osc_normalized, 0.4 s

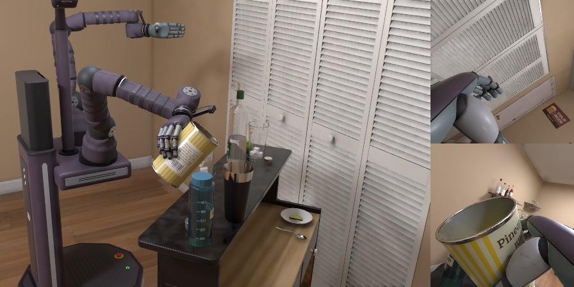R 67 -887 203, -20 -55 -81, -74 -46 50, 103, tips 17 -16 140, 20 102 140, 4 103 141, -13 101 136, -27 95 121. L 493 38 456, -8 -99 10, -100 8 -4, 114, tips 15 24 137, 21 -109 141, 4 -109 141, -13 -110 136, -28 -111 118. Camera -572 -2038 742, 51 78 -35, 85 -53 5

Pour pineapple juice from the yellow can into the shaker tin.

[-0.175, 0.002, -0.083, -0.142, -0.349, 0.023, -0.55, 0.000, 0.000, 0.000, 0.000, 0.000, 0.000, 0.000, 0.000, 0.000, 0.000, 0.000, 0.000, 0.000, 0.000, 0.000, 0.000, -0.002, 0.000, 0.000, 0.000, 0.000, -1.00, 0.000, 0.000, 0.000, 0.000, 0.000, 0.000, 0.000, 0.000, 0.000, 0.000, 0.000, 0.000, 0.000, 0.000, 0.000]
